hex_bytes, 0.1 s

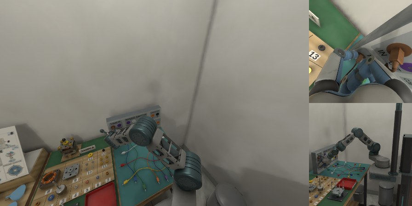R -322 672 587, -31 71 64, 90 0 44, 21, tips 0 -23 157, -23 0 94, 0 18 157, 17 0 122. Base. Camera 760, 0 51 86, 100 0 0

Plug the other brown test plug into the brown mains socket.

814801735800800800DE9800800800800800800800800800800800800800800800
